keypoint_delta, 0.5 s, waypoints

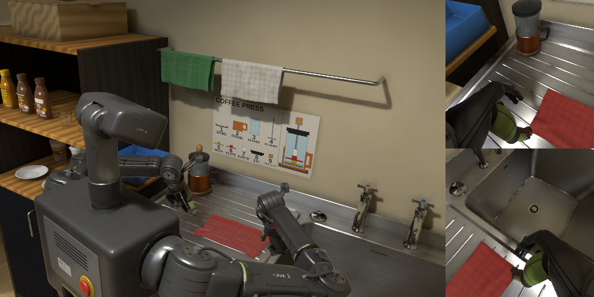R 182 765 1013, -35 77 53, 81 54 -24, 25, tips 15 27 124, 23 66 125, 6 66 125, -10 40 66, -21 39 59. L -82 753 1173, 45 88 -14, 39 -34 -86, 56, tips 15 -11 125, 24 -82 125, 6 -82 125, -10 -40 66, -21 -39 59. Base. Camera 832, 2 40 92, 100 -4 0

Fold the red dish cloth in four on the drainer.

R500500500t500500500i501501501m500500500r500500500l500500500 L538484496441529496478504505t500500500i500500500m500500500r500500500l501500500 B500500500
